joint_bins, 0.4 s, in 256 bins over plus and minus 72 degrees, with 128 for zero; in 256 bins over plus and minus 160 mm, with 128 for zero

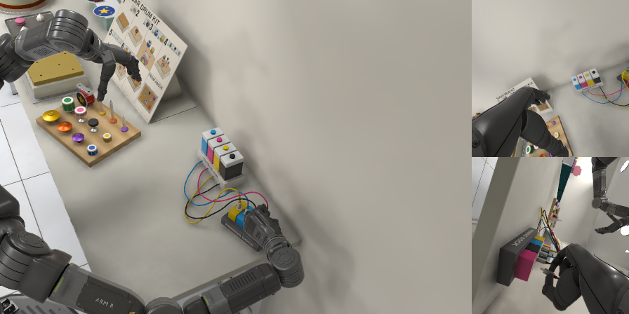R joints 59 59 -15 54 127 -84 -150, 618 -481 97, 89 31 -34, -30 95 8, 0, tips 19 36 106, 19 55 108, 7 46 62, -10 43 56, -23 42 50. L joints 130 -2 -59 71 69 -115 66, 500 -69 362, 0 0 -100, -100 0 0, 96, tips 15 12 123, 21 -106 124, 4 -106 125, -13 -107 122, -28 -104 102. Torso joints 140. Base. Camera -129 -888 1160, 57 40 -71, 64 -77 8

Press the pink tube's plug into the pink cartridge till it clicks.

128 128 128 128 128 128 128 0 128 124 131 127 132 131 128 128 128 128 128 129 128 128 128 128 128 128 128 128 128 128 255 128 128 128 128 128 128 128 128 128 128 128 128 128 128 128 128 128 128 128
